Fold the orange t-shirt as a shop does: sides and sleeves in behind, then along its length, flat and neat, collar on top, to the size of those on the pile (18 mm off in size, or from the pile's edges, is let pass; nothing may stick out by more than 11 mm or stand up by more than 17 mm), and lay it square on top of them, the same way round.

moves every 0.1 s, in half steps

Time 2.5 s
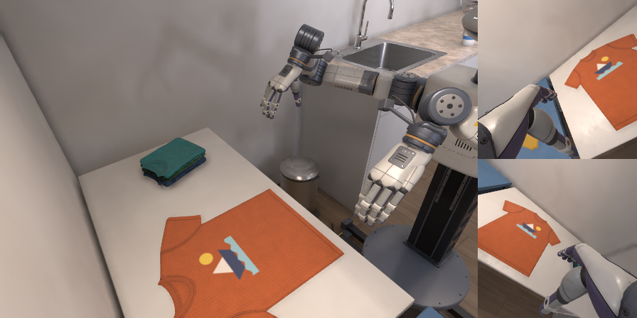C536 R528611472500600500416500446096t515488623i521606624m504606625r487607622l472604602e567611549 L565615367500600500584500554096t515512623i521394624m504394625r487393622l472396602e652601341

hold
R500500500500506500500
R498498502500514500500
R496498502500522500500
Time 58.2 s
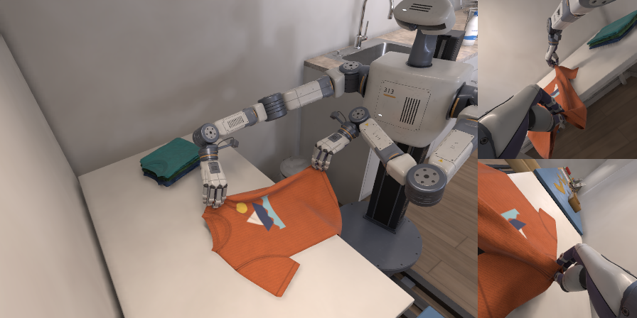C536 R467671431480596479543489410000t511550621i523558626m503560627r487550622l473552609e523631516 L559670471467593483582537543000t516458625i522446627m506448626r488453622l472451609e620647411

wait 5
R500498500
hold
hold
hold
R500490500 L500492500
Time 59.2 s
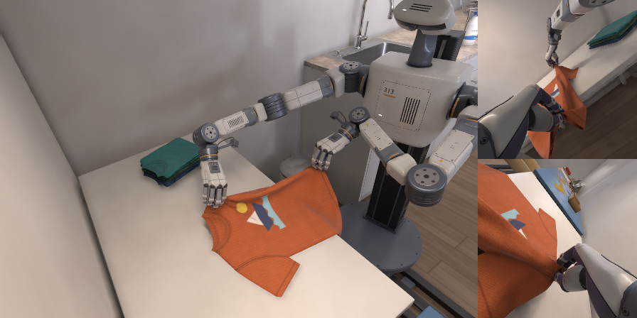C536 R467670431481596479543489410000t511550621i523558626m503560627r487550622l473552609e523631516 L559670471467593483582537543000t516458625i522446627m506448626r488453622l472451609e620647411

R502480500 L500484500
R502472500 L502476500
R502472500 L502472500
R502470498 L502470498
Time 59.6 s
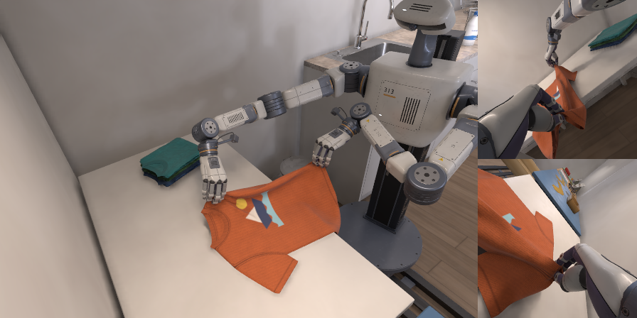C536 R468665431481596479543489410000t511550621i523558626m503560627r487550622l473552609e522629516 L559665470467593483582537543000t516458625i522446627m506448626r488453622l472451609e619646411

R502466498 L500466498e490464494
R502462498502502500500 L502464498e487446489
R502460500 L504460496e487436489
R502458504500504500500 L508458494500502500500e495438480
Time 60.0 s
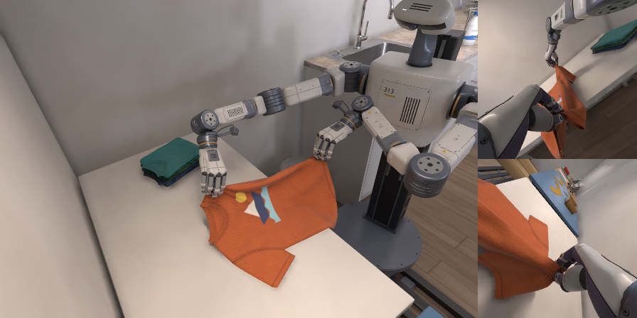C536 R468657431480596480542490410000t511550621i523558626m503560627r487550622l473552609e522625516 L560658470467593483582537543000t516458625i522446627m506448626r488453622l472451609e617636409

R502456508 L508456490500504500500e501436478
R501454512500508500500 L509454486500506500500e509430472
R501452512500510500500 L513452481500508500500e518432465
R503452516500512500500 L515450477500510502500e528430461
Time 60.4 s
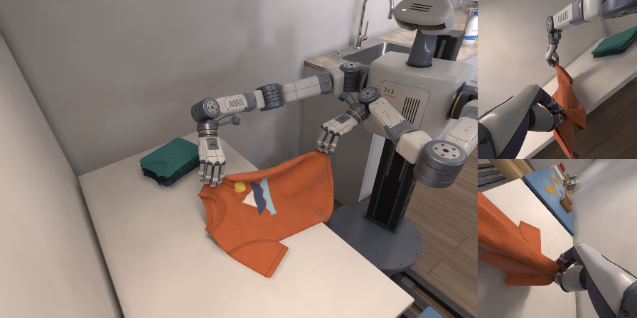C536 R468648433479596481537490408000t511550621i523558626m503560627r487550622l473552609e520622520 L562648467466593485584537539000t516458625i522446627m506448626r488453622l472451609e619622404

R503450520498514500500 L517448475500512502500
R503448524498516498500 L519448471500514502500e548430456
R503446526498516498500e492480538 L521448469500514500500e554440453
R507444528500518500500 L520444463500514502500e562460451
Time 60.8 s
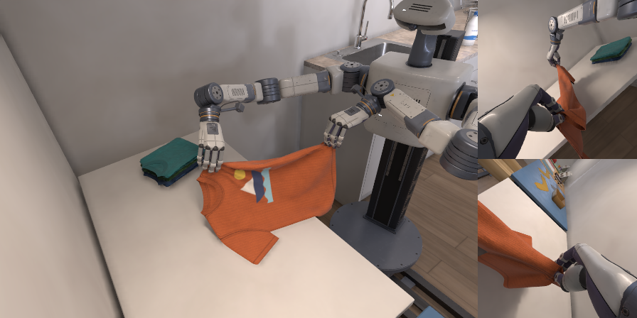C536 R469637438478596483526489404000t511550621i523558626m503560627r487550622l473552609e519619527 L566637461464592488587538531000t516458625i522445627m506448626r488453622l472451609e628609395

R509444530500520500500 L522444463500516502500
R513446531500522500500 L524446461500518502500
R516446533500522498500 L524446459500518502500e572504455
R518446535498522500500 L524446457500518502500e574508459
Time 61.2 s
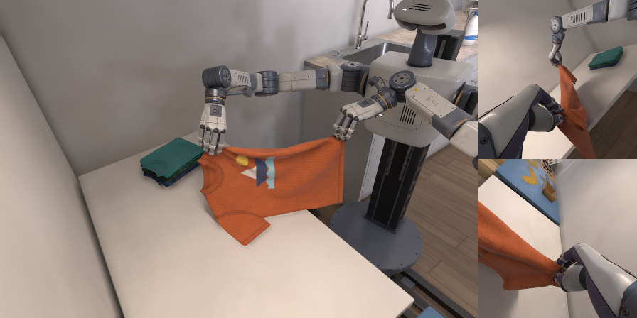C536 R472626445475596486511489401000t511550621i523558626m503560627r487550622l473552609e518615536 L571626453461592493590540520000t516458625i522445627m506448626r488453622l472451609e642607386

R522446537498524500500 L524446455500520502500
R526446539500524500500 L526448455500520502500
R530448539500524498500t506512494i497485494m502489495 L526450455500520502500
R534450540500526498500t506511495 L526450453500520502500
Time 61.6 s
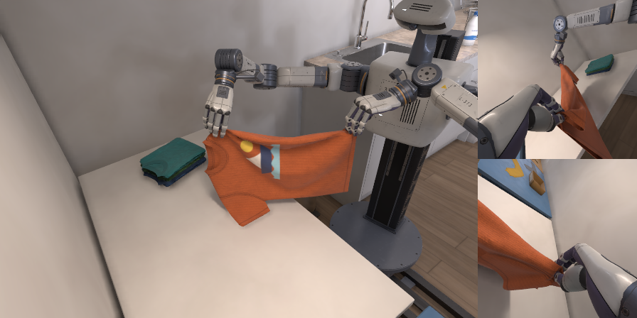C536 R477615453473596490494488401000t511550620i522558626m503560627r487550622l473552609e518612545 L576615444459591498591541507000t516457625i522445627m506448626r488453622l472451609e658608379

R538452542498526498500t506512494 L526452455502520504500
R544454542498526500500t507516492i498483493m501488494 L528454457502520504500
R546456542500524500500t507520490i498481492m501487494 L528458459500520502500
R550458542500524498500t508523487i497479491m501485493 L528460459500520502500
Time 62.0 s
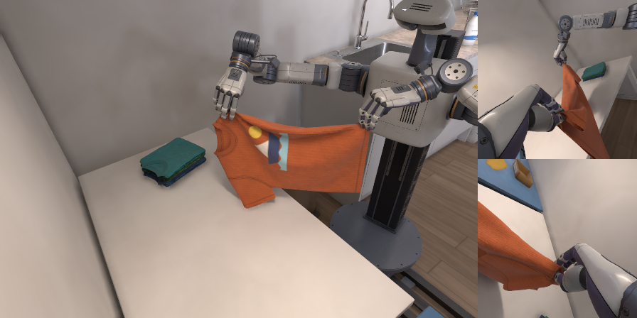C536 R486605462472596494476487404000t512550620i524557626m503560627r487550622l473552609e519609553 L582606435457590505590543494000t516457624i522445627m506448626r488453622l472451609e674610376

R552462542500524498500t508526484i496477489e510476534 L528462463500520502500
R556466543500524500500t508528483m502484492e509476532 L528466465500520502500
R558470543500524500500i492483492r500499500 L527468469500520502500
R558474541500522498500i494481491 L527474473500518502500
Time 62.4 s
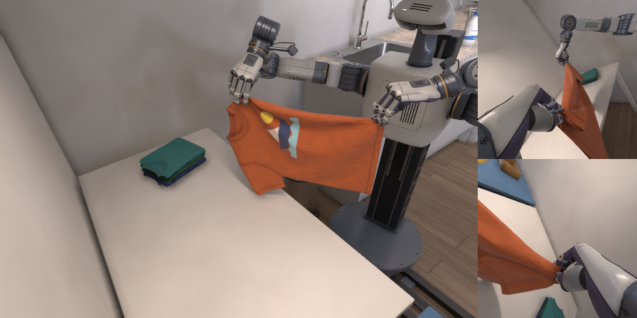C536 R497599471471596498460486410000t510551620i522554625m504562628r487550622l473552609e521605560 L588599428457590511588544481000t516457624i522445627m506448626r488453622l472451609e683612375

R556478541500522498500t509527483i496480490m501483492 L525478477500518502500
R556480539500520498500i498478489l500499500 L523482479500516502500
R558484539500518500500 L523484483500516502500
R556488537500516500500 L523488487500514502500
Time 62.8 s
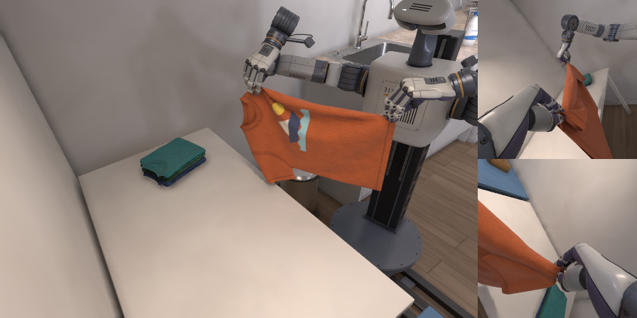C536 R509595480471596502447486416000t509551620i522554625m505562628r487551622l473551609e522602563 L593595425457589516584546471000t516457624i522445627m506448626r488453622l472451609e688614376

R552490536500516498500m500481491 L522490491500512502500
R548492532500514498500 L520492495500512500500
R543494530500512498500 L520494497500510500500
R537496526500510500500e506486510 L518496499500508500500e516500501
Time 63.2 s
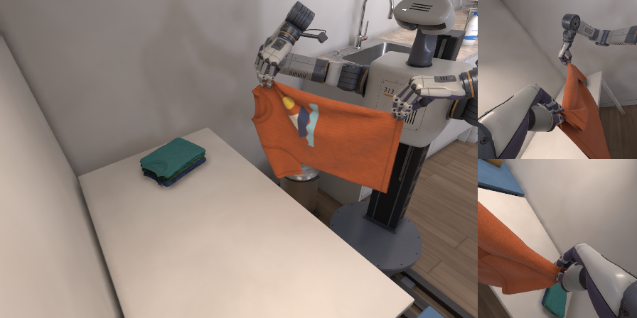C536 R519594486472596504439486422000t508551620i522554625m502561628r487550622l473551609e523600566 L597594424458588519581547465000t516457624i522445627m506448626r488453622l472451609e691616376

R533496524502508500500e509482514 L518498501500506500500
R529498521502506500500t510521488i498483492m502484492e509484518 L516498505500506500500
R523500515500504498500t509514493i498487494m502486493e507490512 L514500505
R512500507t508508497i497491496m502488494e504494508 L508500504
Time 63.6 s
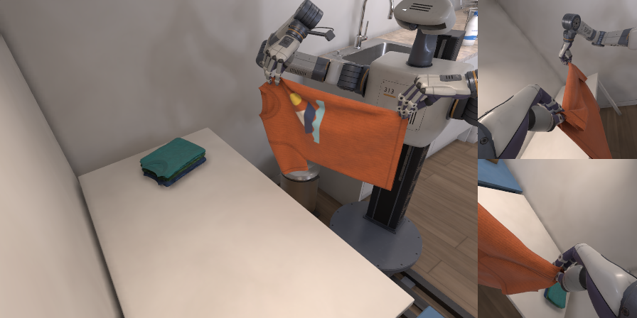C536 R524593490473596505436486424000t509551620i524552625m503561628r487550622l473551609e525598568 L600593425458588521580547463000t516457624i522445627m506448626r488453622l472451609e694616376

Rm502488495
hold
hold
hold
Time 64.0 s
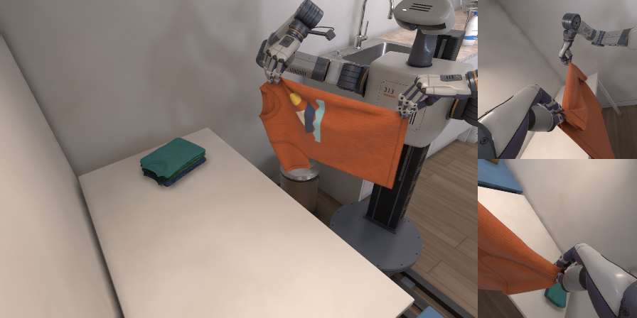C536 R524593490473596505436486424000t508551620i522553625m504562628r487550622l473551609e525597569 L600594425458588521580547463000t516457624i522445627m506448626r488453622l472451609e694616376

hold
hold
hold
hold
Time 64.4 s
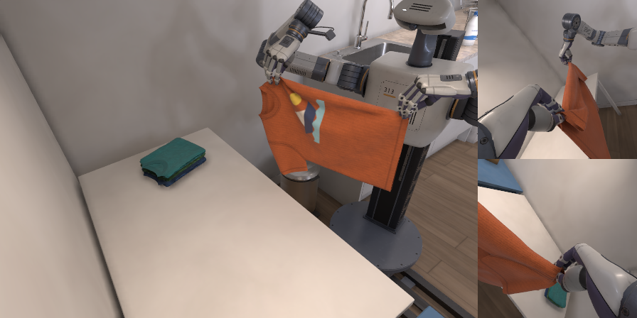C536 R524593490473596505436486424000t508551620i522553625m504562628r487550622l473551609e525597569 L600594425458588521580547463000t516457624i522445627m506448626r488453622l472451609e694616376

hold
hold
hold
hold
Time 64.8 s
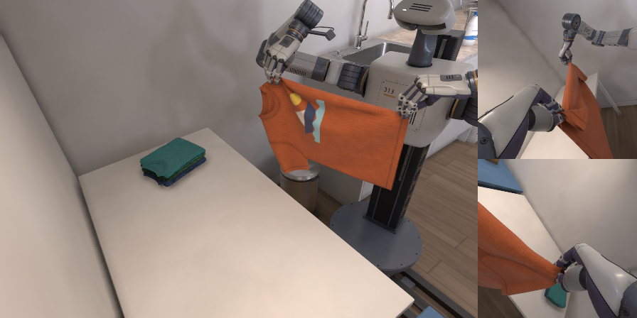C536 R524593490473596505436486424000t508551620i522553625m504562628r487550622l473551609e525597569 L600593425458588521580547463000t516457624i522445627m506448626r488453622l472451609e694616376

hold
hold
hold
hold
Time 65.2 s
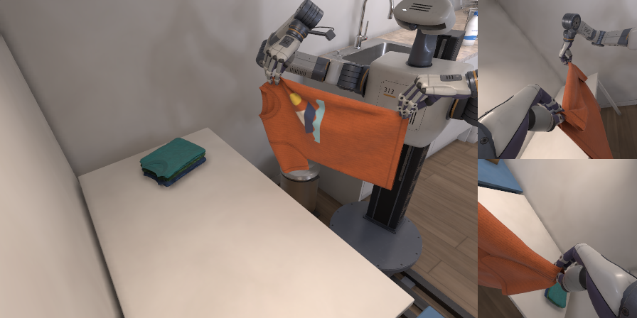C536 R524593490473596505436486424000t508551620i522553625m504562628r487550622l473551609e525597569 L600594425458588521580547463000t516457624i522445627m506448626r488453622l472451609e694616376

hold
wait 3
R498510498 L500508498498500500500
R494520496 L498516494
R492528494 L494524492498498500500
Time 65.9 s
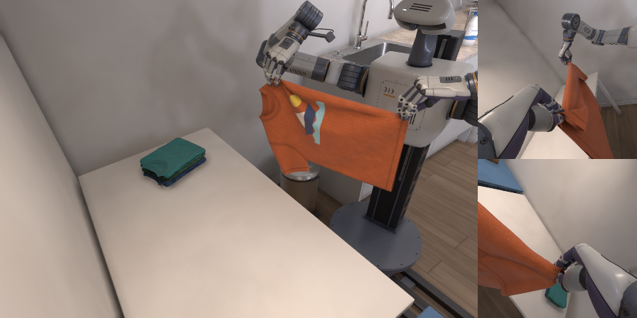C536 R524595490473596505436486424000t508551620i522553625m504562628r487550622l473551609e525598569 L600595424458589520580546462000t516457624i522445627m506448626r488453622l472451609e695617376

R490530492 L492530492498498500500
R490534490 L492534492496498500500
R490536490 L492538490496498500500
R490538490 L490540490496498500500
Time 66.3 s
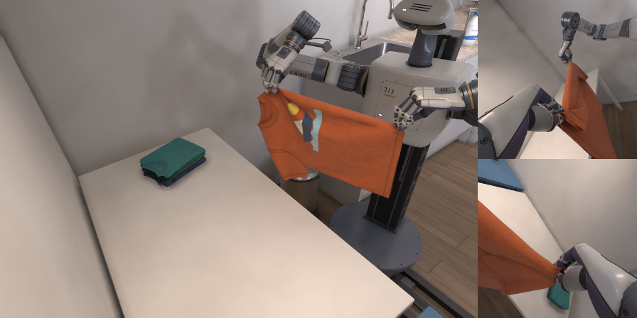C536 R522602488473596505436486424000t508551620i522553625m504562628r487550622l473551609e525601571 L598602422458589517581546463000t516457624i522445627m506448626r488453622l472451609e697620377

R487542489 L487542489
R485546487 L487546487498498498500
R485548485500500498500 L485548485498496498500
R483548485 L485550485496496500500
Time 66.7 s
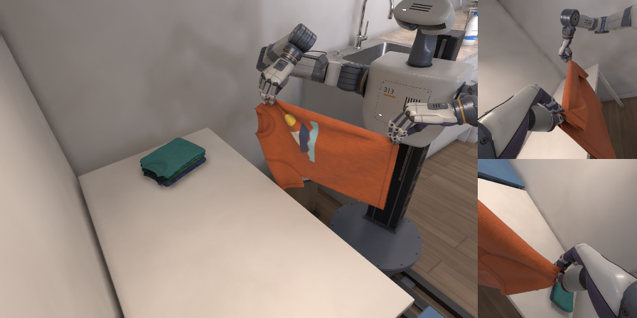C536 R519611486473596505436487424000t508551620i522553625m504562628r487550622l473551609e525605573 L595611420458590515582544463000t516457624i522445627m506448626r488453622l472451609e698624377

R481550483 L483550485
R481552481 L481552483496498500500e510516504
R479554481 L479554481
R477556479 L479554479496498500500
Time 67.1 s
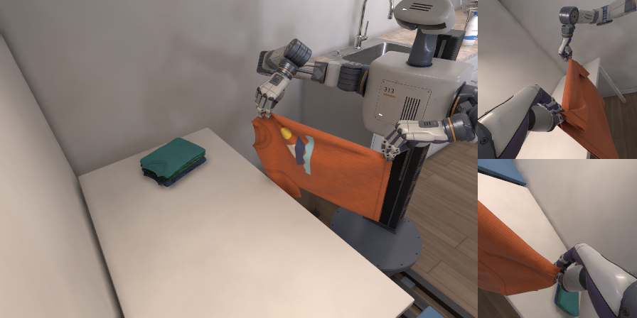C536 R515622482474596505436487424000t508551620i522553625m504562628r487550622l473551609e525609573 L592622416458590512582544463000t516457624i522445627m506448626r488453622l472451609e700627378

R477554479 L477556479
R475556475 L475556477498498500500
R473556473500500500500 L475556475496498498500
R473556473 L473556473
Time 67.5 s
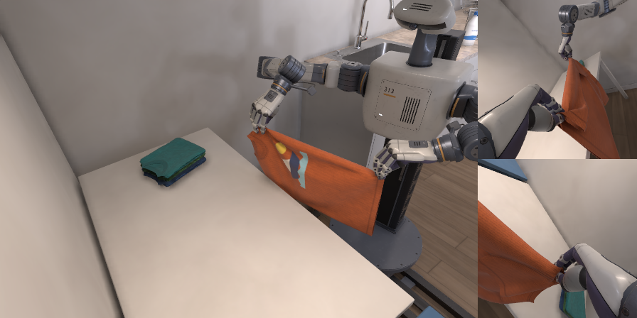C536 R510634477474596505436487424000t508551620i522553625m504562628r487550622l473551609e524613572 L587633411458590510583543464000t516457624i522445627m506448626r488453622l472451609e699632379

R471554473e495512488 L471556473496498500500
R469554471500500498500e493512486 L469556471
R466552468t509510496i498491496m501487494e491514480 L469554469496498500500
R466554466t508509497e493518476 L466552468
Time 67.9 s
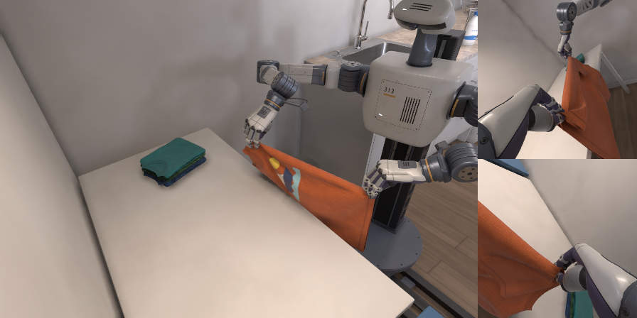C536 R504645471475597506436488424000t508551620i522553625m504562628r487550622l473551609e522616568 L580645405458590508583542464000t516457624i522445627m506448626r488453622l472451609e696638379

R464552466t509510496e491514476 L466552466496496500500
R464548466t509514494i498488495m501486494 L464550466e480514501
R462546464t509510496i498491496m501487494 L464548466496498500500e476512501
R462546462t509514494i498488495m501486494 L462544462496498500500e470516503
